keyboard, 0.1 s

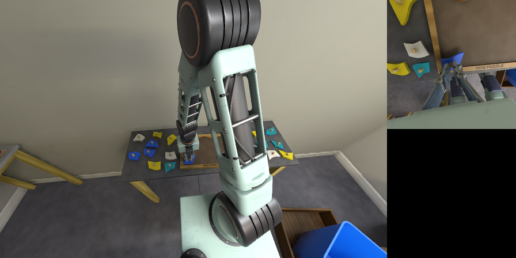R -27 671 331, 0 100 0, 98 0 21, 11. Base. Camera 741, 0 78 62, 100 0 0

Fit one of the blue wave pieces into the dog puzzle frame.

> f3 x5
